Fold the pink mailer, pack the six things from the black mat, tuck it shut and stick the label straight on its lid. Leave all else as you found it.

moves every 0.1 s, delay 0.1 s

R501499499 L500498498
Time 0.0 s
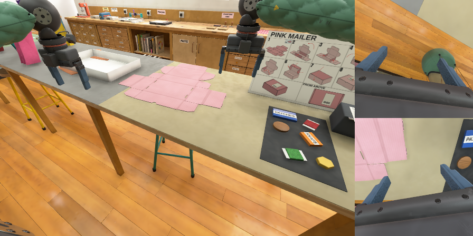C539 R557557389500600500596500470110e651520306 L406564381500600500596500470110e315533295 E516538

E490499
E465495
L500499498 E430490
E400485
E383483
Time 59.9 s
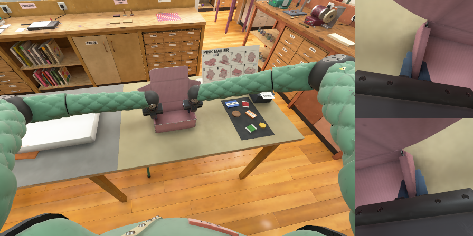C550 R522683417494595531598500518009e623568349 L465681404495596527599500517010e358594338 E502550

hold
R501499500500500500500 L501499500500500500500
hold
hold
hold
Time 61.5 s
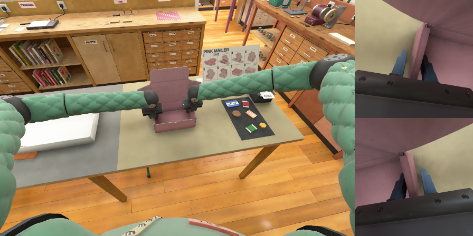C550 R522682416495595530598500517030e623567347 L465681403496596527599500517030e357594336 E502550

R502491494500499501500 L503497494
R503478489 L504487490
R504458484e512479496 L503464486
R510445483500498500500e518469493 L501444484500502500500
R521448488499494499500e524470488 L493437484499505500500
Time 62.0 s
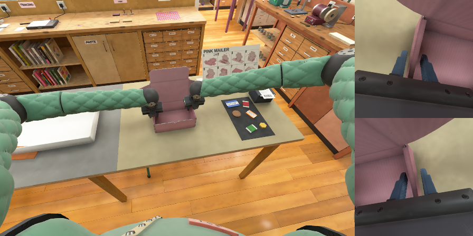C550 R523670411493595530598501519030e627562345 L466671398496596527599500516030e355592335 E502550

R533463496497488499540e524471487 L485444487498511500520
R541484507496479499540 L477459495496520499500
R546499515495472498540e517489488 L471472500494528499500e476474483
R548508517494469497523 L469478502493531500500
R548506517495468496500 L469478501494531501500
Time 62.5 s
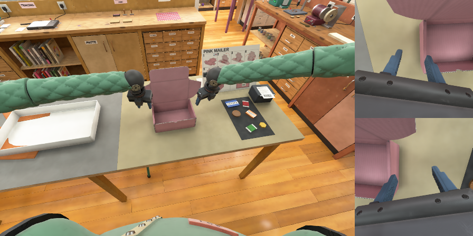C550 R542659414487597521586500550080e641548338 L455649396505598521599499483050e342577329 E502550

R549508515496467496500 L469479500494532501500
R550504515496465495500e505509497 L468476499494534502500
R551503515497464494500e500508500 L468474499494535503500e490481492
R552503517498462493500e498511502 L466474499494537504500
R556504518498460492500e497510502 L464472500495539504500
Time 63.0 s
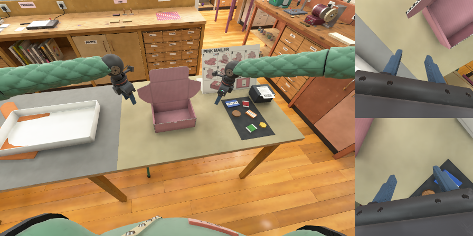C550 R568662422488599505541500591080e647549332 L438637396509599506571498430050e332566320 E502550

R555506518499461492500e495512504 L464474500496538505500
R553505519500464493500e493510506 L465475501497535505500
R542506514501472494500 L472483500498527505500
R529502511501481496500 L481486500499518503500
R514500504501491498500 L492492499499508502500
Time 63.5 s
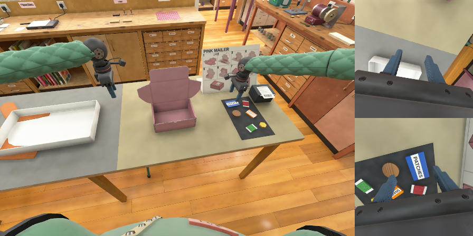C550 R593665431498600499481500598080e649552330 L421626397502600497521497402050e326558314 E502550

hold
L501499499
hold
hold
hold
R501509501500500500497
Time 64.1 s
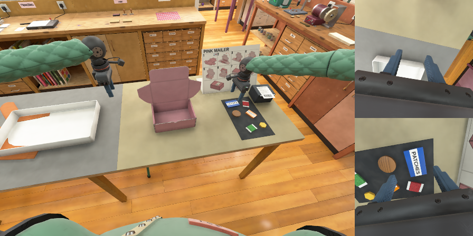C550 R595665432499600500477500597080e649552330 L420625398501600496517496401050e326557313 E502550

R501520504
R500533505e480524514
R500537505e478526515
R500531502
R501520500
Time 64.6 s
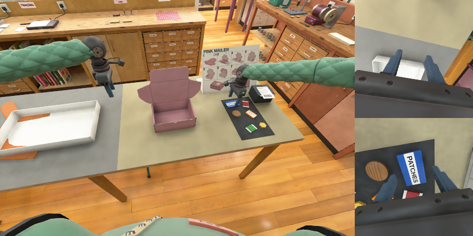C550 R595680434499600499476501597077e644559334 L420626398501600496517496401050e326558313 E502550

R501513498
R501510498
R501506498
R501502499
hold
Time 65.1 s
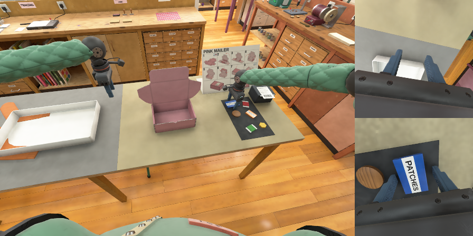C550 R595686434499600500476500597077e643565335 L420626397501600497517496401050e326558313 E502550

R500499499500500500495
hold
R500499499500500500495
R501499499500500500495
hold
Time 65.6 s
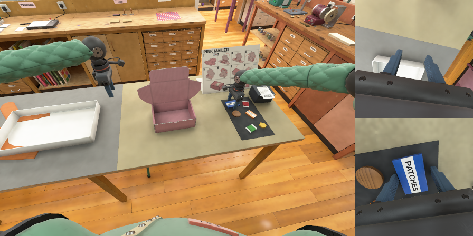C550 R595686434499600500477500597066e642565335 L420626397501600496517496401050e326558313 E502550

R501499499500500500495
hold
R501499499500500500495
hold
R501499499500500500495
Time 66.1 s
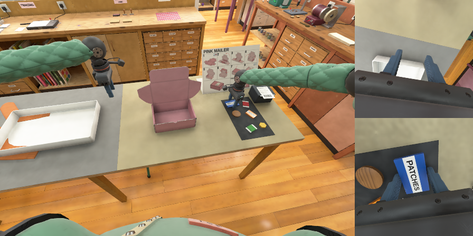C550 R595686434499600500476500597057e642565335 L420626398501600496517496401050e326558314 E502550

hold
R500499499501500500495
hold
R501499498500500500495
hold
R501499499
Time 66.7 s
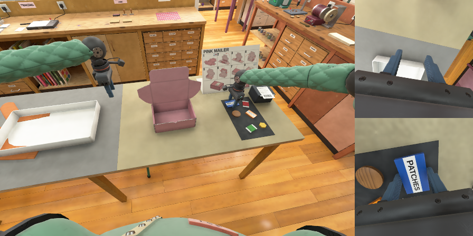C550 R595686434499600500476500597054e643565335 L420626398501600496517496401050e326558314 E502550

hold
hold
R501490499
R498480497e496493504
R484471490e497486504
R467469480e496485505
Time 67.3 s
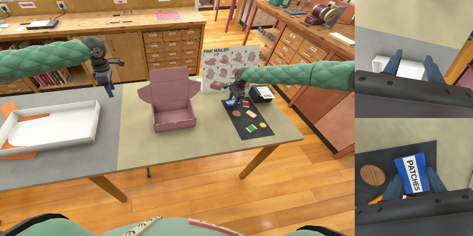C550 R594681433500600500477500597053e643562334 L420626397501600496517496401050e326558313 E502550

R454472472e494485505
R446475467500501500500e490489509
R443478465e487489510
R445483464499501500500e485493512
R443479466e481490515
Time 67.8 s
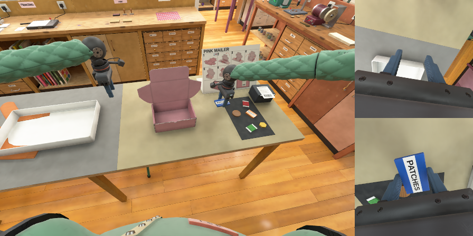C550 R569669419500600501478499597053e644553335 L420626398501600496517496401050e326559314 E502550

R444484465499501501500e479496515
R440480469e474494518
R439485471499501500500e468497521
R436488476500501500500e460502525
R435492482500501500500e457503525
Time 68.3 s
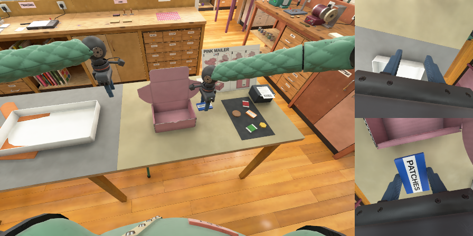C550 R537659404500600500479500598053e634545342 L420625398501600496517496401050e326557314 E502550

R433495486e450507527
R434501488500501500500e447512526 Le504504506
R433501492500501501500e442513525
R434507493e441516522
R439514495e441521519
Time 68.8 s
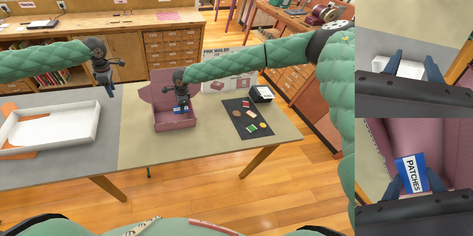C550 R502660399500600500481500598053e611548355 L420626397501600496517496401050e327558314 E502550

R447527495e445530515
R468538497e459537509
R490544499e477536503
R502537499501501501500
R503525499
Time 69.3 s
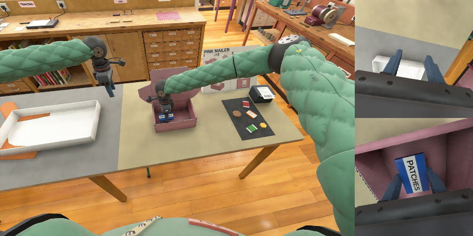C550 R485678398500600499481500598053e591559361 L421626397501600496517496401050e328558314 E502550

R501514499
R500512498
R500506499
hold
hold
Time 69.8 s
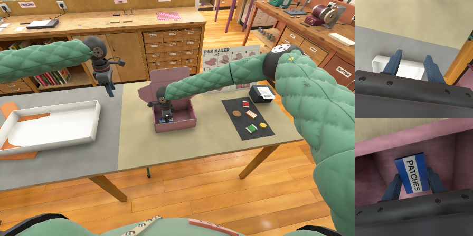C550 R484685398499600500482500598053e589566361 L421626397501600496517496401050e328558314 E502550

hold
hold
hold
R502498499
hold
hold
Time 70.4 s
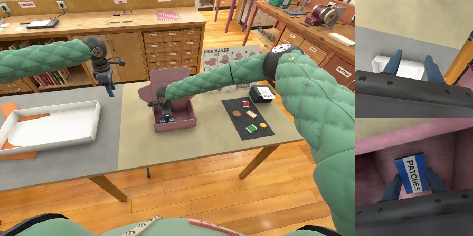C550 R485685398499600500482500598053e589565361 L421626397501600496517496401050e328558314 E502550

hold
R501498499500500500512
hold
hold
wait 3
R500494499
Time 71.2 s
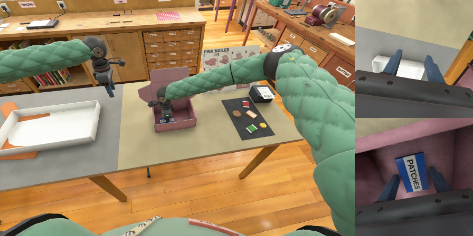C550 R485685398499600500482500598065e589565361 L421626397501600496517496401050e328558314 E502550

R500484499
R501467499e499485502
R502448499e503472502
R515444499500501500500e517470498
R539458499500504500500e535478492 Le504503505
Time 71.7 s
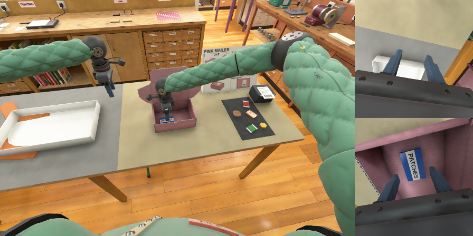C550 R485669398499600500482499598065e591556361 L421625397501600496517496401050e328557314 E502550

R561473500499509500507e549485486
R572485502499514500500e553490481
R573494502499516500500e553497479
R573495504500516500500e550499477
R573497505500517499500e549499475 Le503500505
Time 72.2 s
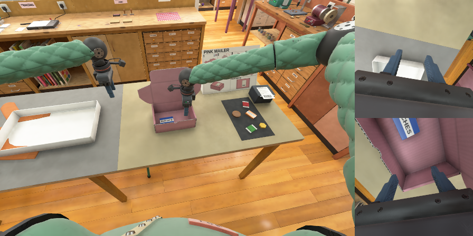C550 R517660399499600500502500600072e617547352 L421626397501600496517496401050e327559314 E502550

R572500504500517499500e544502475
R572499506500517500500e543501473
R572503506499517500500e538506474
R571503508499518500500e535507474
R572504509500518500500e531504475
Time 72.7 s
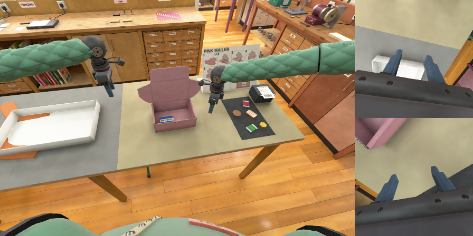C550 R554659402499600500533501595072e643544336 L420625398501600496517496401050e327557314 E502550

R573507508500519499500
R571506508500518499500
R570505508500518500500e524508476
R573505508500518500500e521507478
R570504507500517500500e517507481
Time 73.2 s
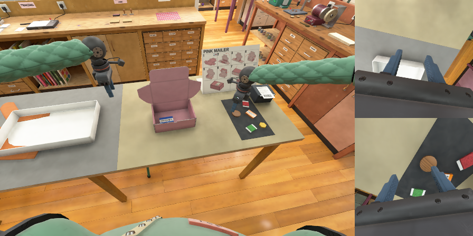C550 R591663406499600500562501578072e660547320 L420625398501600496517496401050e326557314 E502550

R567504505500516499500e514506483
R557503504500513499500e510508488
R541501503500510500500e505506493
R521500501501505500500
R509500500
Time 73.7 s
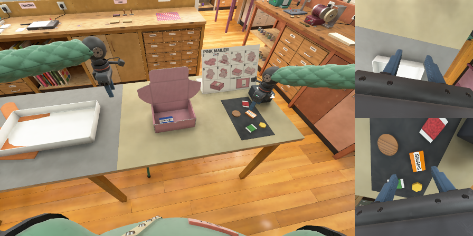C550 R619666408498600500579501562072e668548308 L420625398501600497517496401050e326557314 E502550

hold
R499498499
hold
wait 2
R499498499
R498498499
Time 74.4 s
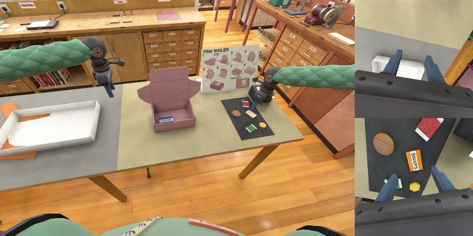C550 R620666408499600500579500561072e669549307 L420626398501600496517496401050e326557314 E502550

hold
hold
hold
R501509501500501500495
R501520503
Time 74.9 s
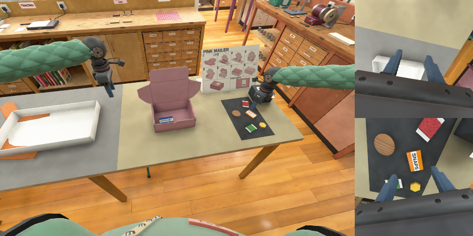C550 R620666409499600500579500561072e669549307 L420626398501600496517496401050e326557314 E502550

R500532504500501500495
R500536505500501500500e482521522
R500530502
R500520501
R500513499
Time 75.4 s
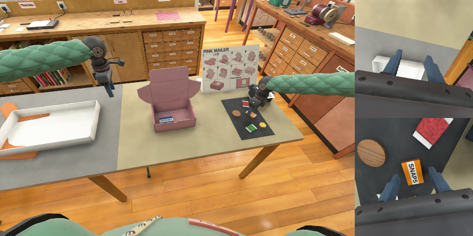C550 R620682411499600499580501560063e665556313 L420626398501600496517496401050e326557314 E502550

R500510498
R500506498
hold
hold
R500499499500500500495
hold
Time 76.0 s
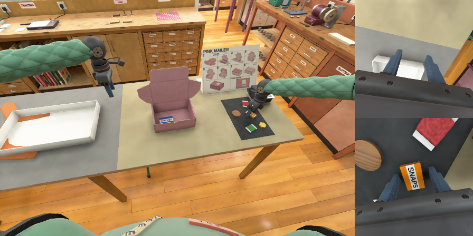C550 R620686411499600500580501560063e664559315 L420625398501600496517496401050e326557314 E502550

hold
R500499499500500500495
hold
R500499499500500500495
hold
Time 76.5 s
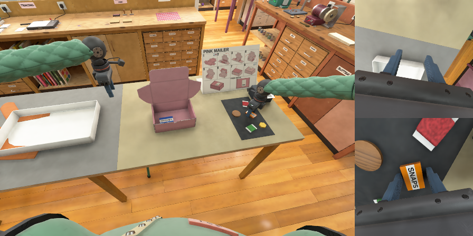C550 R620686411500600500580500560052e664558315 L420625398501600496517496401050e326557314 E502550

R500499499500500500495
hold
R500499499500500500495
hold
R500499499500500500495
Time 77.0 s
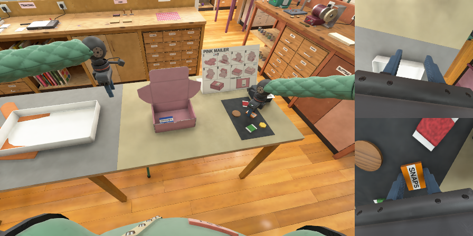C550 R620686411500600500580500560039e664558315 L420625398501600496517496401050e326557314 E502550

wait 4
R500489499
R497479499
R477474497500501500500e493490509
R454475494500503500500e486490517
R437478493500505500500e480492523
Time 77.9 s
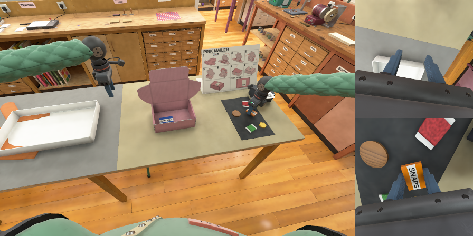C550 R616680411499600500581501559039e664555314 L420625398501600496517496401050e326557314 E502550

R431482493500507500500e474495529
R428482494500508500500e471496530
R431480494500508501500e470496530
R432476494500509501500e468494530
R431477492500509500500e466495530
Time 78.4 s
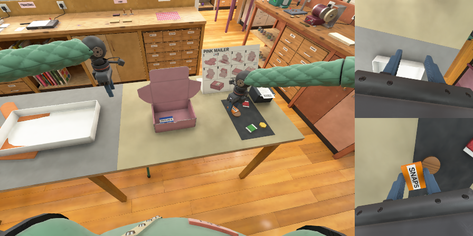C550 R582670408500600500587500549039e655550325 L420626398501600496517496401050e327557314 E502550

R432474494500509500500e464494530
R432476494499509501500e460495531 Le505503507
R430480494499509501500e457497531
R430488492500509500500e452502532
R429493492500510500500e448506532
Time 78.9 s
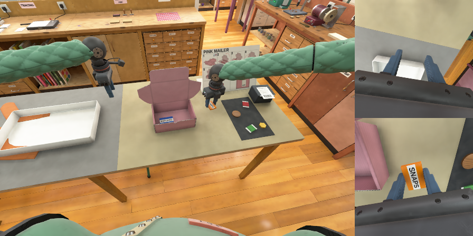C550 R546659406499600500594501534039e638544340 L420626398501600496517496401050e327558314 E502550

R431502491500510500500e446511530
R433517490500508501500e444521529
R442528491501505501500e447525524
R463541494
R486551496
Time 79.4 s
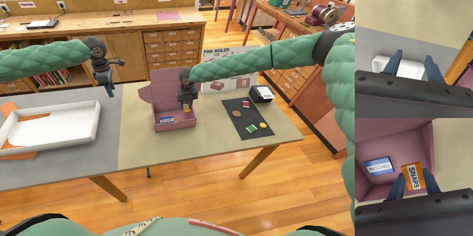C550 R511663403500600500598501519039e613548354 L420625398501600497517497401050e327557314 E502550

R500542499
R503529499e486524503
R502517499
R500512499
R500508498
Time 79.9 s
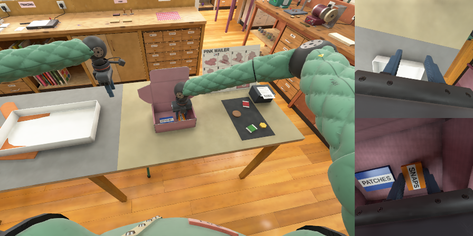C550 R507683402499600500598501519039e606561356 L421626397501600497517496401050e327557314 E502550

hold
hold
hold
hold
R501498499
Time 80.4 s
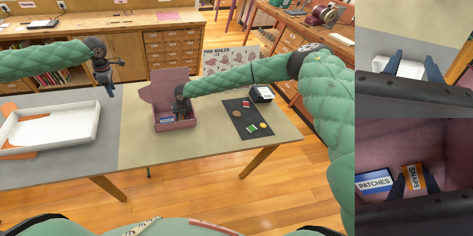C550 R507685402499600500598501519039e606563356 L421626397501600496517496401050e327558314 E502550

R502498499
hold
hold
R501498499
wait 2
R501499499500500500512
hold
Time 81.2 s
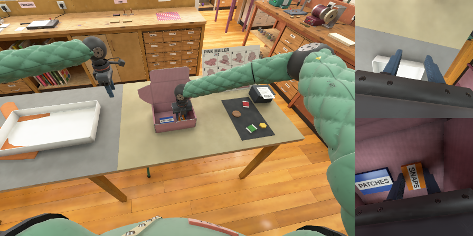C550 R507685402499600500598501519039e606563356 L421626397501600496517496401050e327558314 E502550

hold
hold
R501493499
R501484499
R501468499e501486501
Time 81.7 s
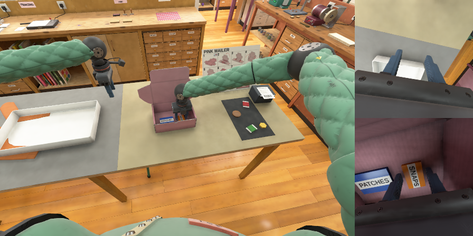C550 R508683402499600500598501519051e606562356 L421626397501600496517496401050e327558314 E502550

R501451499e505475500
R512442502500501500500e512470497
R530447505500502500500e525473490
R549460510500504500513e535481485 Le504498506
R562474513499506500500e538490482
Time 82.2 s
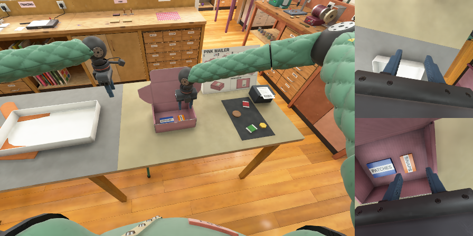C550 R515660404499600501599501517051e615548353 L421626397501600496517496401050e328558314 E502550

R567486515499506500500e537497480 Le504508505
R568493517500506500500e535501480
R567500517500506500500e531505481
R566505517500506500500e528509482
R567509517500506499500e523512484
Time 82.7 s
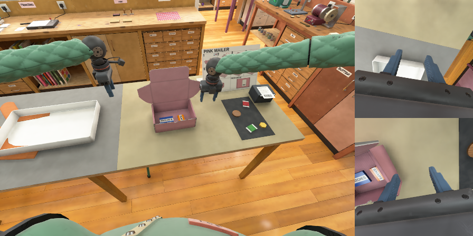C550 R549655412499600500600501506064e636543340 L420625398501600496517496401050e326558314 E502550

R568512518500506499500e520514485 Le504501506
R566513518500506500500e517515487
R568511519500507500500e515512488
R567513517500506500500e512515491
R567510517501506500500e510516491 Le505504507
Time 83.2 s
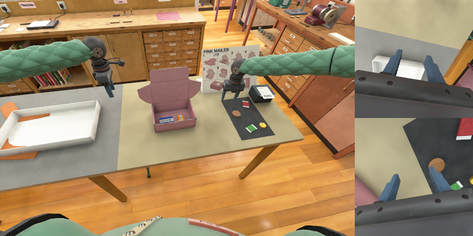C550 R584662422499600499600501495064e649547330 L420626398501600496517496401050e326558314 E502550

R566507517501506499500e507514494
R564504517500506499500e505513494
R554502514500505500500e501514499
R539500509501504500500e499510501
R521499504
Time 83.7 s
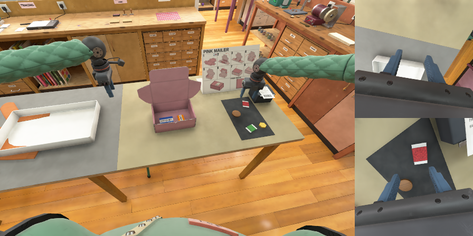C550 R615666430499600499599501485064e656552323 L420626398501600496517496401050e326558314 E502550

hold
hold
hold
hold
hold
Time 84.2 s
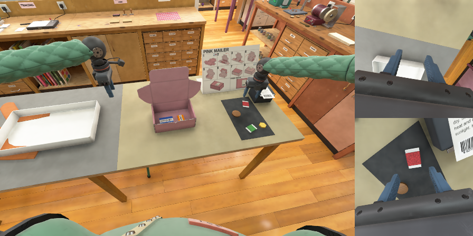C550 R618665430499600500599501484064e657552322 L420626398501600496517496401050e326558314 E502550

R499499499
hold
hold
hold
R501509502500501500500
R501520505500502500500
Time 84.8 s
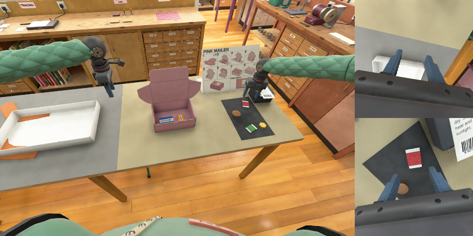C550 R618666431499600500599501484064e657552322 L420626398501600496517496401050e326558314 E502550

R501532506500502500500
R501536507500502500500e477527519
R501530503
R500519501
R500513498
